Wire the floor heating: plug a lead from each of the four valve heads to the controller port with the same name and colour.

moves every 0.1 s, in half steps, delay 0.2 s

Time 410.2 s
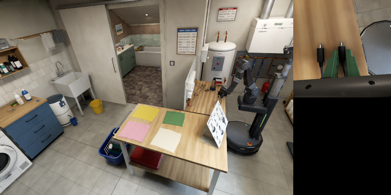C534 R735812673525586545588500452013e755678637

R493468497
R473444486500490502500
R451428476500480500500
R425428464500468500500
R405438458500460500500
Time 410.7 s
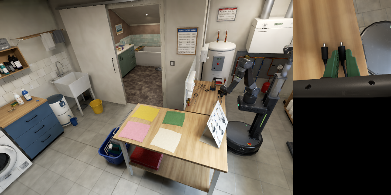C534 R731803671522586546590500456013e764673636

R394450451500452500500
R388456450500448500500
R388462448500444502500
R386464449500440502500
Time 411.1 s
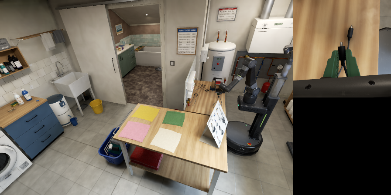C534 R714792663510586550598500481013e767672633

R386466449500438502500
R385468447500438500500
R383468447500438502500
R383470447498438502500
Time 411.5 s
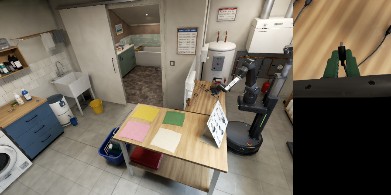C534 R689784652488585550597499524013e764674629

R384472449498438502500
R382472451500442502500
R381474456500446502500
R382476462498450500500
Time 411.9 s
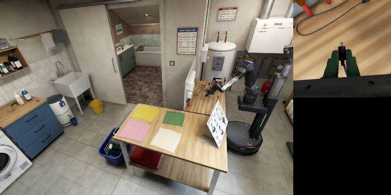C534 R660777639465586538573499569013e756679626

R388480475498458500500
R398484487498468502500
R427490498498478502500
R456494506500488502500
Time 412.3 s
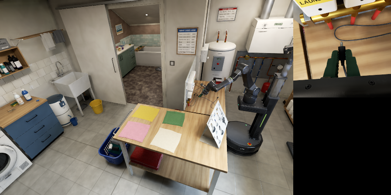C534 R638773632455586525548499588013e747685625

R483496507
R497498505
hold
hold
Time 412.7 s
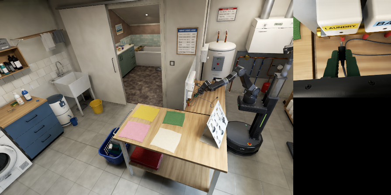C534 R626772632452585520538500592013e741690626

hold
hold
R503498504
hold
hold
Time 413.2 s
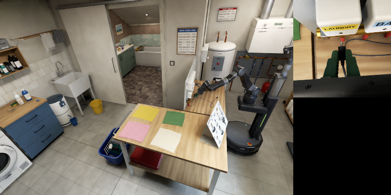C534 R626772632452585521539500592013e741690626

hold
R493496505498498500500
R483498509
R480500512
R479498510
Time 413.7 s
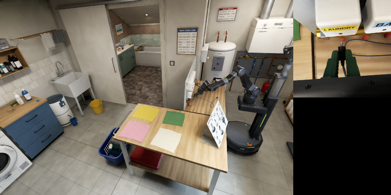C534 R625772632452585520538500592013e740691626

R481496509
R479496510
R477496510
R476496512
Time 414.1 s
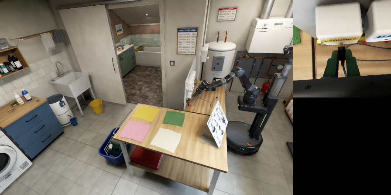C534 R621772634452586519538500593013e737694627

R477498510
R481498509
hold
hold
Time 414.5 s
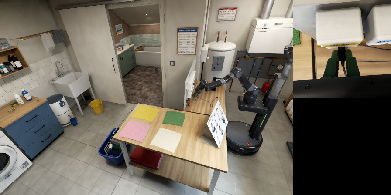C534 R620772635454587519538500592013e735696627

R493498505
R502498502501500508514
R504498501
hold
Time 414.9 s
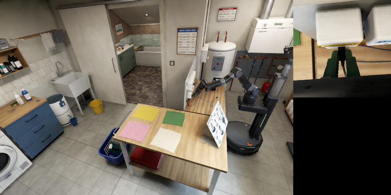C534 R620772635453586519538500593013e735696627

hold
hold
hold
hold
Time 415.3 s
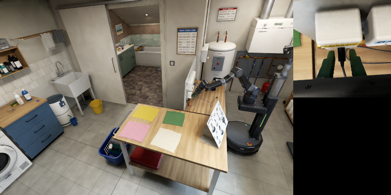C534 R620772635452585519538501592027e736695627

hold
hold
hold
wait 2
R502496500
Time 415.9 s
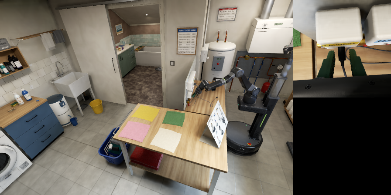C534 R620772635451585520538500592027e736694627

hold
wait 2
R512486498
R522472500500504500500
R546462518498514502500
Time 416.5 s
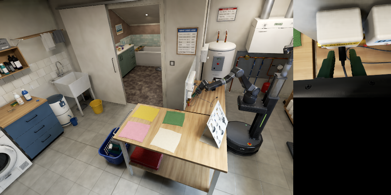C534 R620771635452585520538500592027e736694627

R564466542495526505500
R569494571493538507500
R563530595492548510500
R553554607492556514500
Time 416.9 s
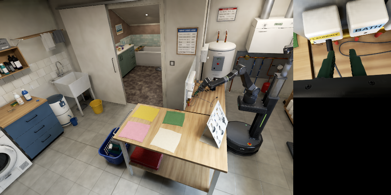C534 R630765640452584524550504586027e744687629

R549560607495562515500
R547564606495564515500
R542566604497564517500
R538570603499562516500
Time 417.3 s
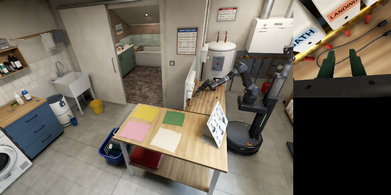C534 R641777662458582539581514558027e747684635

R533572600501558516500
R524570593502550514500
R516566580502540512500
R508550557501526508500
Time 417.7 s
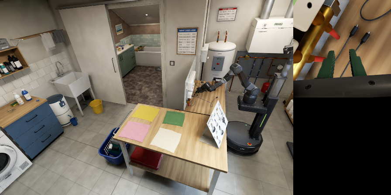C534 R649792684469578555595525518027e739690642

R502530534501514504500
R500512514
hold
hold
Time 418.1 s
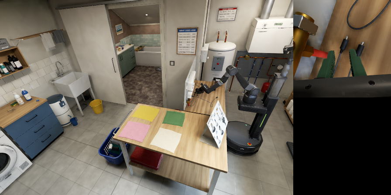C534 R650802695476576560596529502027e732697647

hold
R499510508500504500500
R497522517500506500500
R494530521500506500500
R494530523
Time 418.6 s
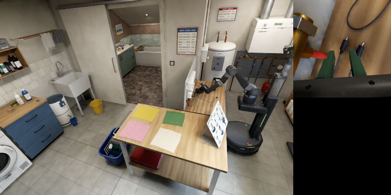C534 R649804696477576561596529500027e730700648

R494526521
R495520519
R498514513
R499508508
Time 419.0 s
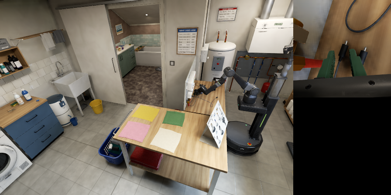C534 R648809700478576561596529498027e727704650

hold
R501504504500500500473
hold
hold
